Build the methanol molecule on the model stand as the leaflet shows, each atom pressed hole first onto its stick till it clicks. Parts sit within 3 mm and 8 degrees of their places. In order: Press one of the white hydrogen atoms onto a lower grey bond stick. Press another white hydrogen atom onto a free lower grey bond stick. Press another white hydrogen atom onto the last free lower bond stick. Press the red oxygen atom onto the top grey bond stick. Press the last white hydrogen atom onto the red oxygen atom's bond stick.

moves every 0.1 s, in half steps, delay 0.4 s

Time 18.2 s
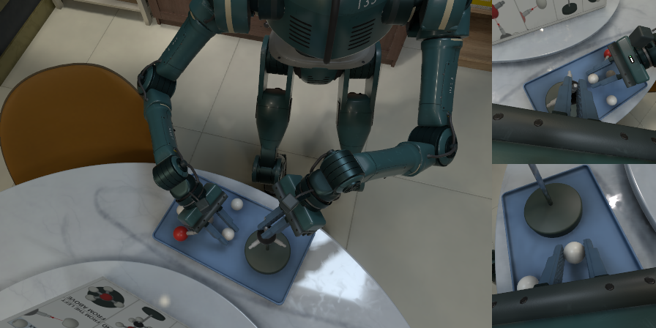C563 R473728322553569451441488420029e424704421 L493697313434570474463500593009e586694359

R531478522470488514500
R531480522469488515500
R532482521470488516500
R535482520470488516500
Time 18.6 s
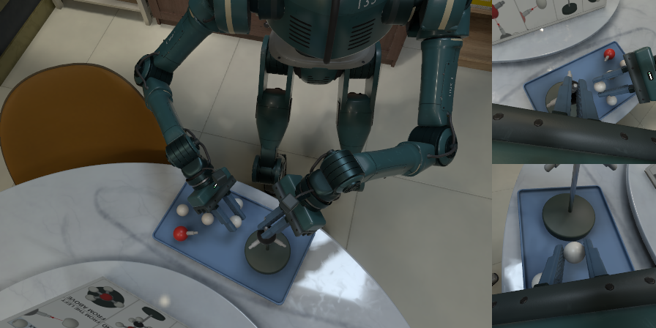C563 R478723327550563440451463421029e422704429 L493697313434570474463500593009e586694359

R536484518470488514500
R534484517470488514500
R533486515469488515500
R532488513469488515500
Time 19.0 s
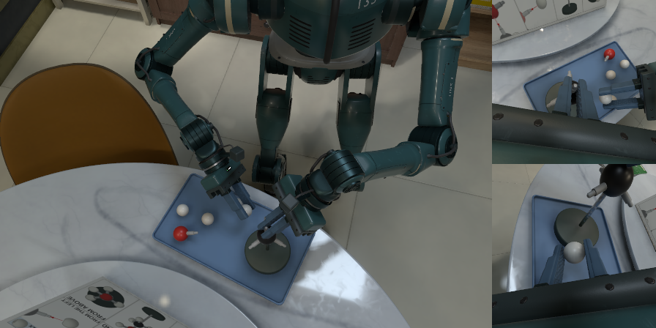C563 R485719332549554431464441428029e422705434 L493697313434570474463500593009e586694359

R531488511469488515500
R531490511469488515500
R530492510471488515500
R527492506471488515500e517514514
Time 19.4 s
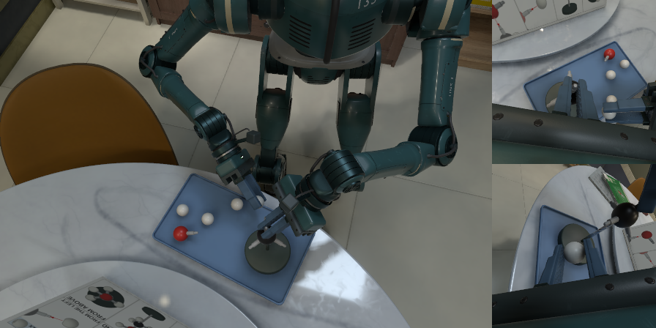C563 R492716335550543425478422441029e425708439 L493697313434570474463500593009e586694359

R524492504469488515500e522518514
R521494501469488515500e517514514
R519494500469488515500e510508507
R517496496470488516500e504502500
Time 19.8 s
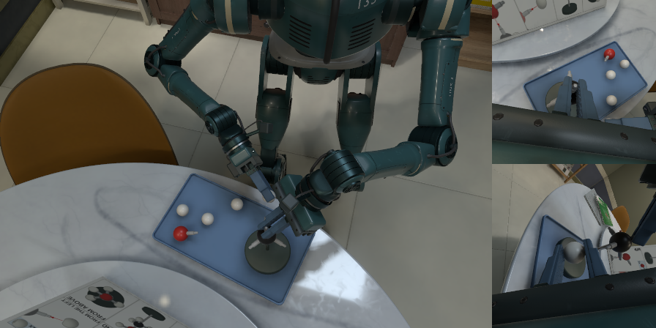C563 R499713338552532421492409459029e427710442 L493697313434570474463500593009e587694359

R513498494470488516500e495496492
R510496492470488514500e485490486
R504496491470488514500e476484478
R499496487469488515500e469474468
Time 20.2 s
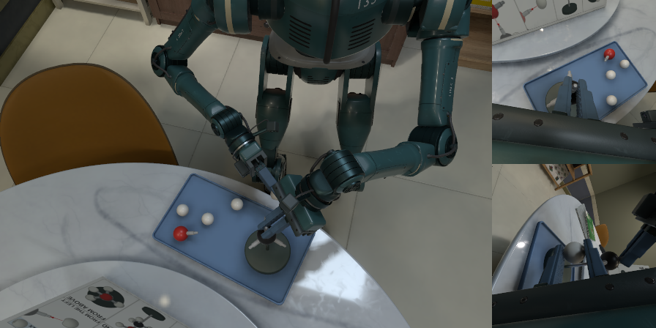C563 R503712338556519420506402481029e430712443 L493697313434570474463500593009e586694359

R495498485470488516500
R492500483470488516500
R487500480471488515500e457448446
R486500481476490511500e465452451
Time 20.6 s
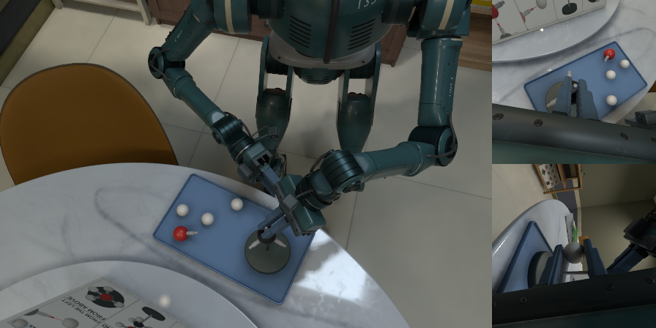C563 R505711336562508422518402504029e426709439 L493697313434570474463500593009e586694359

R485500486485494509500
R493500493492496505500
hold
hold
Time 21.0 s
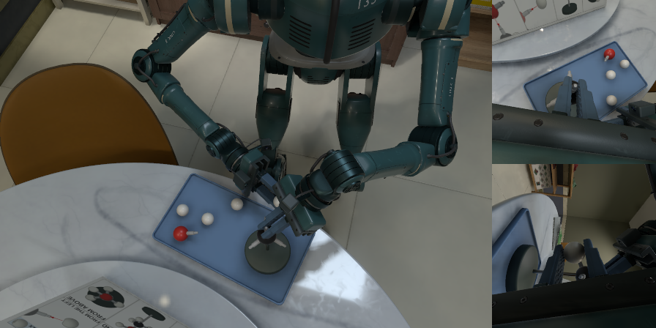C563 R502711332568498426528408527029e418699428 L493697313434570474463500593009e587694359

hold
R487496494
R474490488
R471490486
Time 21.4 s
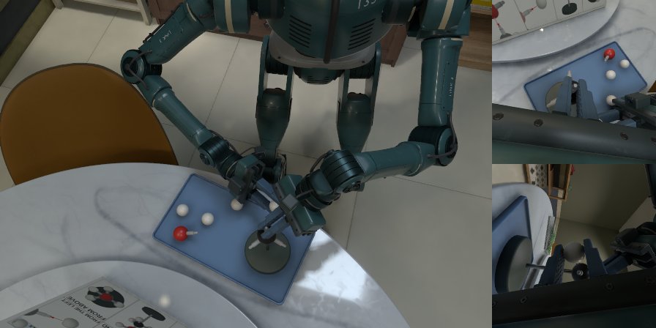C563 R501711330570496428529410533029e416697426 L493697313434570474463500593009e587694359

R477492488
R483492489
R490496489
R498496489
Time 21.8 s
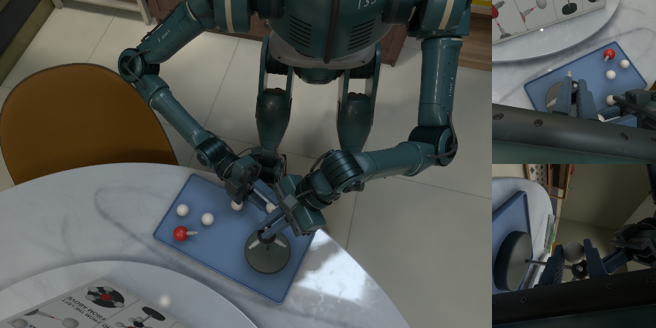C563 R498710329569496428529410533029e414693425 L493697313434570474463500593009e587694359

R501496487
R501494484499500502500
R500494486
R499498490
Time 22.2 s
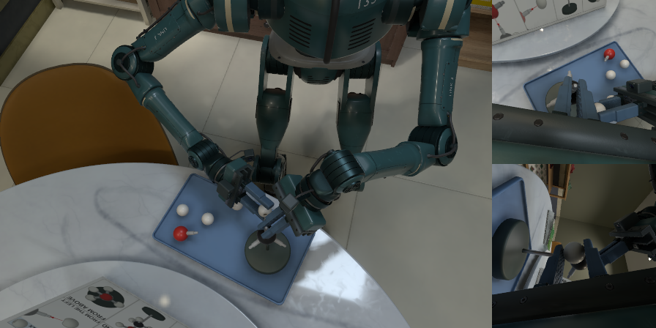C563 R495708326569496428529410533029e413691423 L493697313434570474463500593009e587694359

hold
hold
R500498493 L501502503
R501496487 L500504507
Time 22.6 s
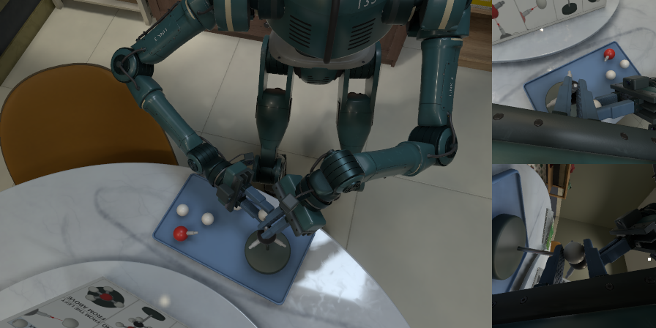C563 R495707324570496428530411533029e413690421 L493697313434570474463500593009e587694359

R501494479 L500506512
R502492475 L499506513
hold
hold
hold
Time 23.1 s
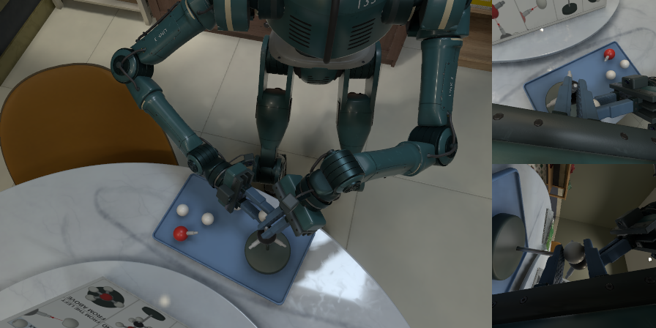C563 R495707323570497429529410533030e413690420 L493697313434570473462500593009e587695359

R500496488 L498504511
R499498494 L497504508
R499500502 L498502503
R498502506500502500500
R499502509 L499502502
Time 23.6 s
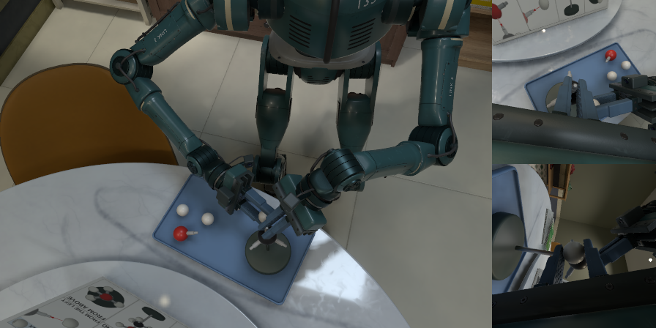C563 R495707322570497429529410533029e413690419 L493697312434570472461501592009e587695359

hold
L500502500
hold
R500504507500500500518
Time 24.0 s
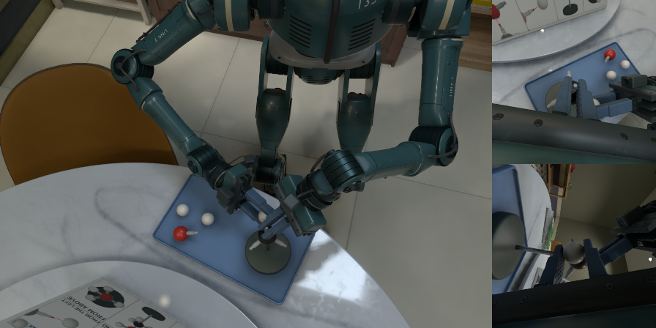C563 R495707322569497428530410533029e413691420 L493697313434570473463500593009e587694359

hold
R498502506
hold
R498500503
R486500515
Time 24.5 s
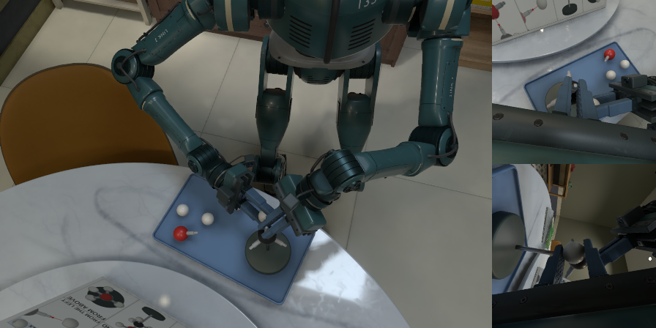C563 R495707323569497428530410533036e413691421 L493697312434570473463500593009e587694359

R471500526501500498500
R466500519510506492500
R470496502518512483500
R470494490523516479500
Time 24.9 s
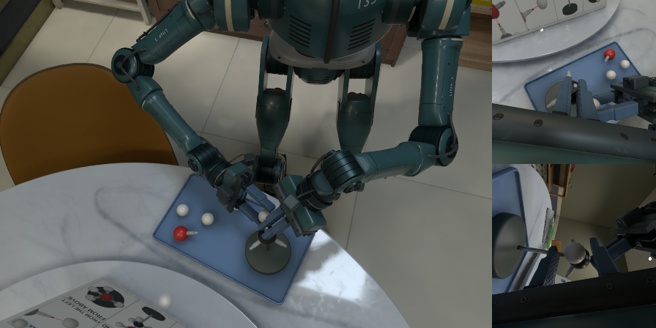C563 R494707324569497428530410533047e412690423 L493697312434570473463500593009e587694359

R468494491524516478500
R468494494526518479500
R470494495526518479500
R469496497524518478500
